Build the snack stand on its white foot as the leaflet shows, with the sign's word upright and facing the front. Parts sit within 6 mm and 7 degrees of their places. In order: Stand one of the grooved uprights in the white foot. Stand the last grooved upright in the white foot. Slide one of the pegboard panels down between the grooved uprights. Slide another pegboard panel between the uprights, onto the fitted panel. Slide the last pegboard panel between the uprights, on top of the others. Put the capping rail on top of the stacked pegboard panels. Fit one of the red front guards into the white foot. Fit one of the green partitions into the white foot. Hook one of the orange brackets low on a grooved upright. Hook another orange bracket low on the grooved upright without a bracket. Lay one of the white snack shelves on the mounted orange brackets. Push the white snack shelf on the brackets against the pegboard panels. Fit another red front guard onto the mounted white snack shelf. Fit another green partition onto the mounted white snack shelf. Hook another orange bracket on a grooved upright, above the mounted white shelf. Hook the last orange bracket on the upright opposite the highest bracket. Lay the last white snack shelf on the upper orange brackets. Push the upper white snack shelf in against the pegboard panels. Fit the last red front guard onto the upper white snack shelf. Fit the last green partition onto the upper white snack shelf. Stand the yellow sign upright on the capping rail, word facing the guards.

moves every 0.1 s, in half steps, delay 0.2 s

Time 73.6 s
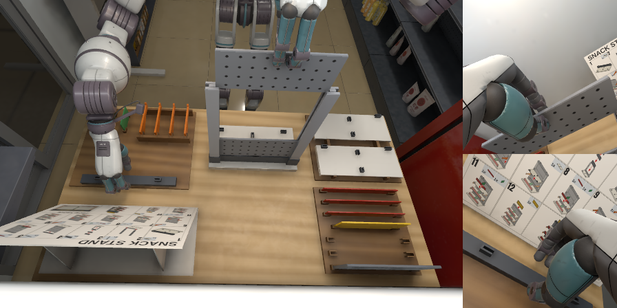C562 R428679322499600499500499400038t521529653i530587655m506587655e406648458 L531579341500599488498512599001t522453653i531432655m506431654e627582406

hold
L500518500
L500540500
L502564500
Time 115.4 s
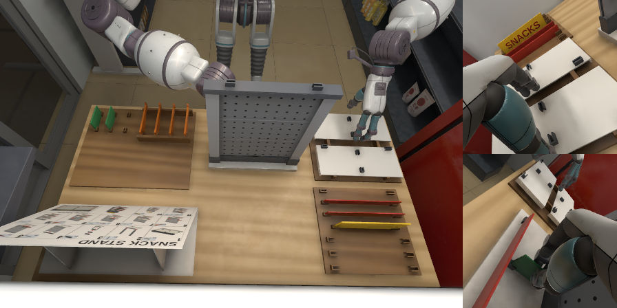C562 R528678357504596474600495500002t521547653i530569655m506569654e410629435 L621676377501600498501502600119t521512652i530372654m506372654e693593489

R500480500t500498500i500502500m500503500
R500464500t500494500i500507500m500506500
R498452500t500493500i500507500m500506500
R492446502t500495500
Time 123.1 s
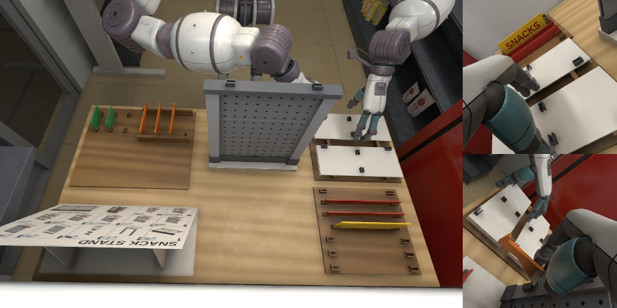C562 R561650355505594467600495502001t521547653i530568655m506569654e433622417 L621676377501600498501502600119t521512652i530372654m506372654e693593489

R500506492500506500500
R500508492498506500500
R502510494498504500500
R502510498
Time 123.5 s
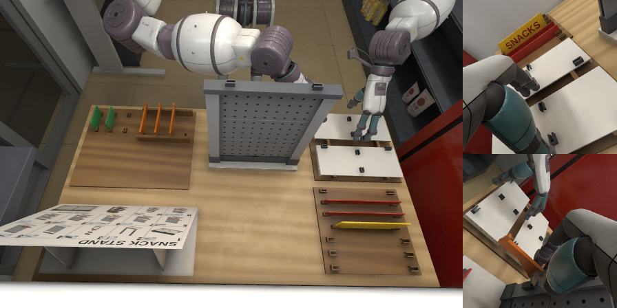C562 R561651353504594466600495498001t521547653i530568655m506569654e434623417 L621676377501600498501502600119t521512652i530372654m506372654e693593489

R500510498
R500512500
R500512500
R500510500
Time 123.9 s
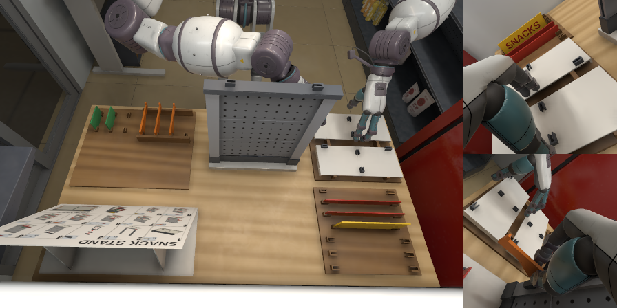C562 R561653353504594466600495497001t521547653i530568655m506569654e434624418 L621676377501600498501502600119t521512652i530372654m506372654e693593489

R500510500t503515495i499489496m500494497
R500512500
R500512500
R500510500
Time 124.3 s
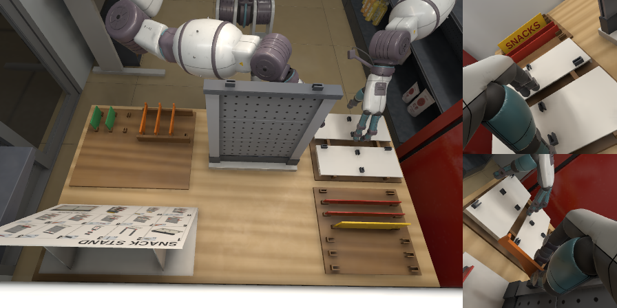C562 R561656353504594466600495497001t522547653i530568655m506569654e434625418 L621676377501600498501502600119t521512652i530372654m506372654e693593489

R500512500
R500512500
R500512500
R500512500
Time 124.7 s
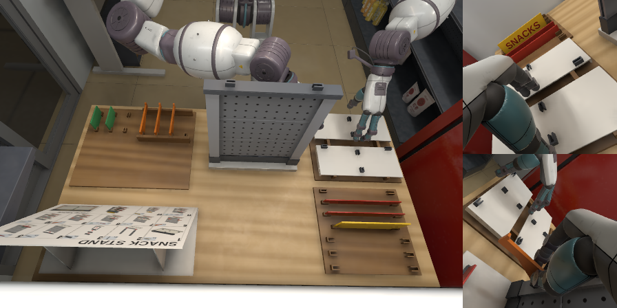C562 R561659353504594466600495497001t522547653i530568655m505569654e434626419 L621676377501600498501502600119t521512652i530372654m506372654e693593489

R500510500
hold
hold
Rt502514495i499490496m501495498
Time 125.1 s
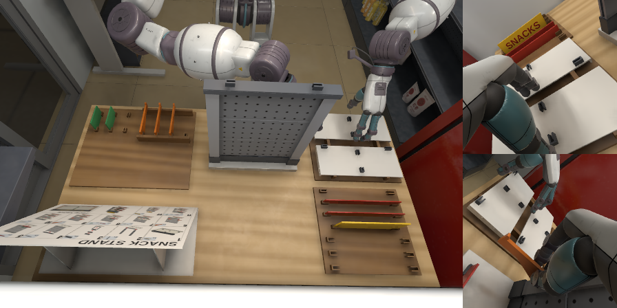C562 R561660353504594466600495497001t522547653i530568655m505569654e434627419 L621676377501600498501502600119t521512652i530372654m506372654e693593489

R500500500t501506498i500496498m500498499
R500498500t500499500i501500500m499500500
Ri500501500m500501500
R500496500m500501500
R500494500t500499500i500501500m500501500
R500480504t500498500i500502500m500502500
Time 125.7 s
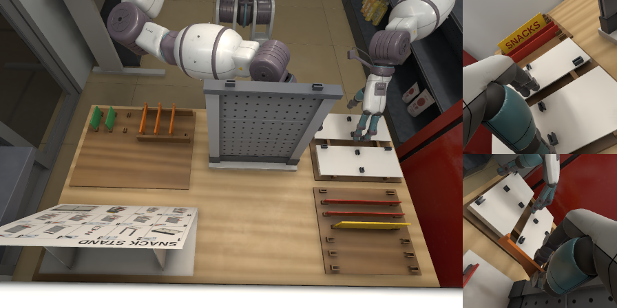C562 R561660353504594466600495497004t521545653i530570655m505570654e434627419 L621676377501600498501502600119t521512652i530372654m506372654e693593489

R500464508t500494500i500507500m500506500
R498454510t500494500
R494454512t500496500e490474490
R476450520t500499500
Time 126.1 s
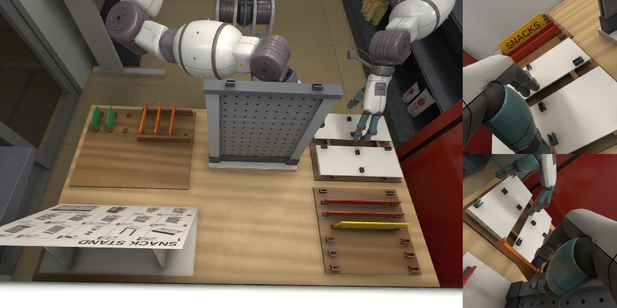C562 R561654354504594466600495497012t521542653i530574655m505574654e434624418 L621676377501600498501502600119t521512652i530372654m506372654e693593489

R455448533
R429454539
R409460539
R399470536
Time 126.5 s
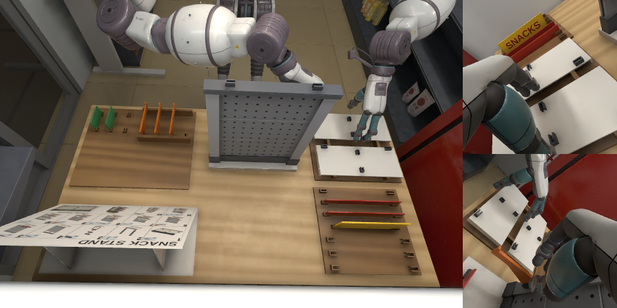C562 R552642360504594465600495497017t521539653i530577655m505576654e424619420 L621677377501600498501502600119t521512652i530372654m506372654e693593489

R392482532502500502500
R390492524
R390500518
R388508514500498502500
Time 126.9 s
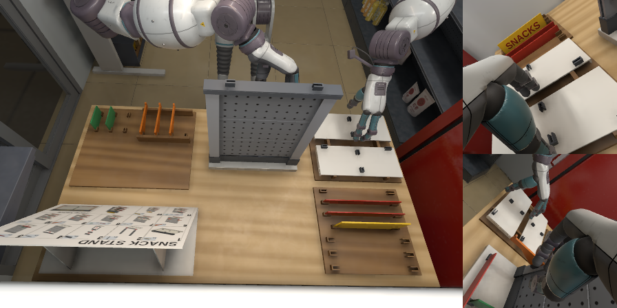C562 R529637367503594465600495497017t521539653i530577655m505576654e404616431 L621676377501600498501502600119t521512652i530372654m506372654e693593489

R386516510e417474571
R388522506
R390526502
R392536502502500502500
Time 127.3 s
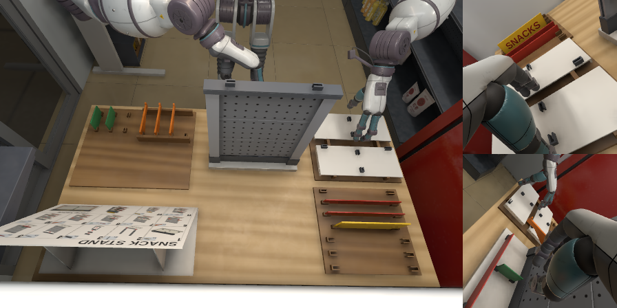C562 R508639370503594465600496498017t521539653i530577655m505576654e386611447 L621676377501600498501502600119t521512652i530372654m506372654e693593489

R394540500
R398546498500500502500
R400552498
R404558500e463482559
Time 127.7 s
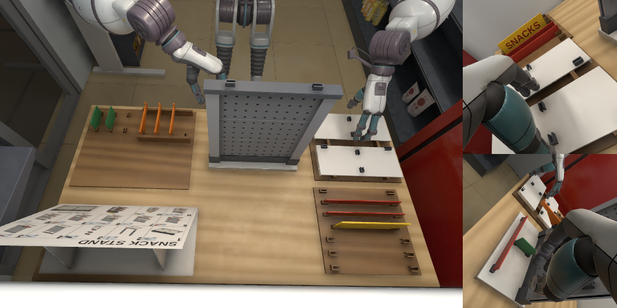C562 R485647370503594465600496498017t521539653i530577655m505576654e374607462 L621676377501600498501502600119t521512652i530372654m506372654e693593489

R410564499e469484553
R422572501
R436576503
R462568503
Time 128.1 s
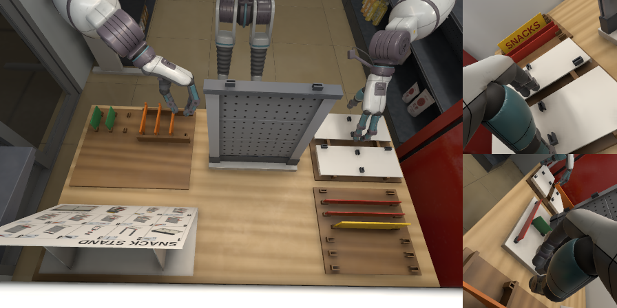C562 R465660370502594465600497498017t521539653i530577655m505576654e367605474 L621676377501600498501502600119t521512652i530372654m506372654e693593489

R484550502
R498524500
R500508500
hold
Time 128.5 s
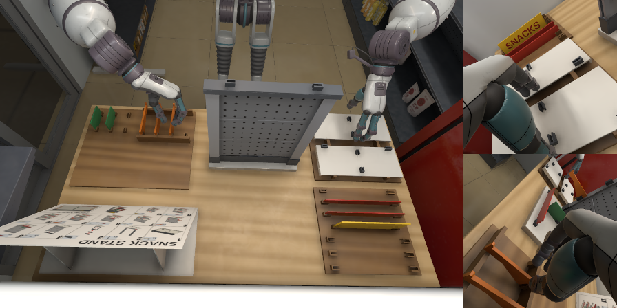C562 R457673370502594465600497498017t521539653i530577655m505576654e367607477 L621676377501600498501502600119t521512652i530372654m506372654e693593489

hold
R500516500
R500530500
R500536502
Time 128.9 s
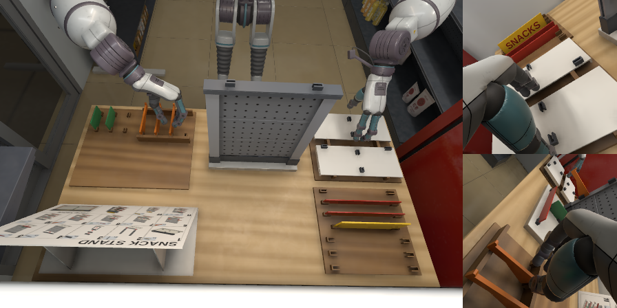C562 R457675370502594465600497498017t521539653i530577655m505576654e367608477 L621676377501600498501502600119t521512652i530372654m506372654e693593489

R500530500
R500520502
hold
hold
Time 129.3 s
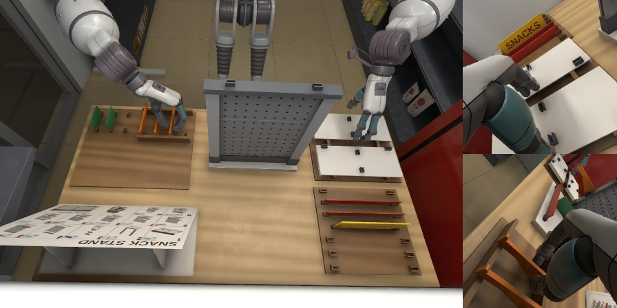C562 R457681371502594465600497498017t521539653i530577655m505576654e368610477 L621676377501600498501502600119t521512652i530372654m506372654e693593489

hold
Rt500502500i500497499m500499500
Rt500505500i500493499m500495500
Rt500505500i500494500
Rt500505500i500496500m500495500
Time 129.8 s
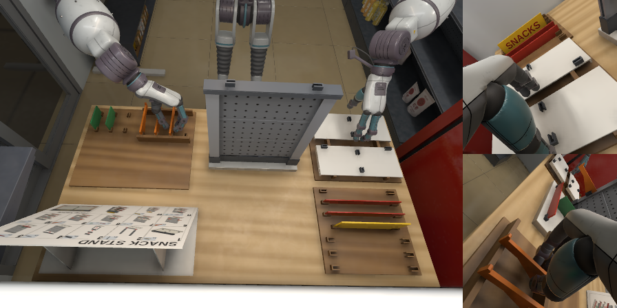C562 R457681371502594465600497498013t521541653i530574654m505575654e368610477 L621676377501600498501502600119t521512652i530372654m506372654e693593489

Rt500504500i500495500m500495500
Rt500504500i500495500m500495500
Rt500499500i500499500m500498500
Rt500506498i500497498m501499499
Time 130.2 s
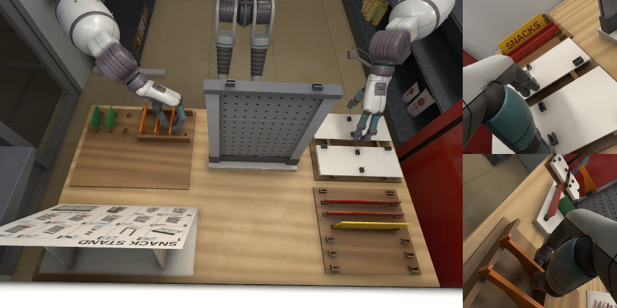C562 R457680371502594465600497498003t521545654i530569655m505569655e368610477 L621676377501600498501502600119t521512652i530372654m506372654e693593489

Rt501513496i499494497m501497498
Rt502518494i499491496m501496497
R500496500t502516494
R500480500i500490497m500494498
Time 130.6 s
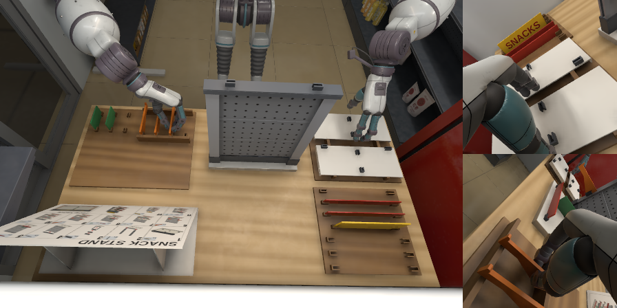C562 R457681371502594465600497498001t522547653i530568654m506569654e368610477 L621676377501600498501502600119t521512652i530372654m506372654e693593489

R500464500i500489496
R500454500
R500456500
R500472500e496484498
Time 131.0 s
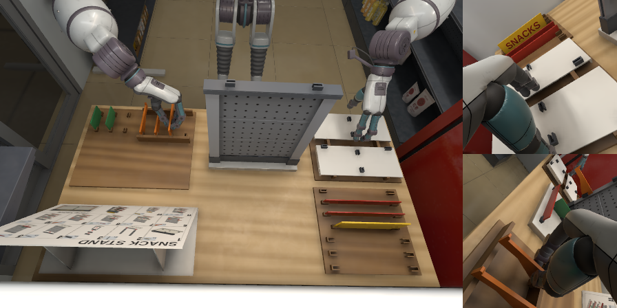C562 R457674371502594465600497498001t522547653i530568654m506569654e367608477 L621676377501600498501502600119t521512652i530372654m506372654e693593489

hold
hold
hold
hold
